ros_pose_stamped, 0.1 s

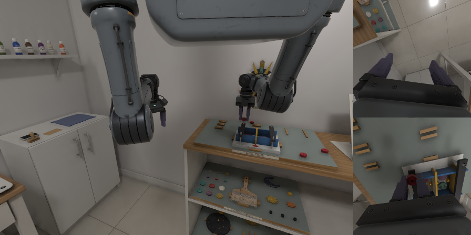R 469 -297 120, -1 -1 -100, -52 -85 1, 26. L 359 200 148, 0 0 -100, -50 87 0, 94. Base. Camera -407 141 456, 94 -6 -33, -8 -100 -4
right_pose: {position: {x: 0.4686, y: -0.2973, z: 0.1195}, orientation: {x: 0.962, y: -0.272, z: -0.002, w: 0.004}}
right_gripper: {position: 0.0258}
left_pose: {position: {x: 0.3592, y: 0.2003, z: 0.1481}, orientation: {x: 0.258, y: -0.966, z: 0.000, w: 0.002}}
left_gripper: {position: 0.0940}
base: {forward: 0.0000, left: 0.0000, turn_left: 0.000}

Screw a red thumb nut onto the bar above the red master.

right_pose: {position: {x: 0.4686, y: -0.2973, z: 0.1165}, orientation: {x: 0.962, y: -0.273, z: -0.002, w: 0.004}}
right_gripper: {position: 0.0002}
left_pose: {position: {x: 0.3593, y: 0.2003, z: 0.1481}, orientation: {x: 0.258, y: -0.966, z: 0.000, w: 0.002}}
base: {forward: 0.0002, left: 0.0002, turn_left: 0.000}
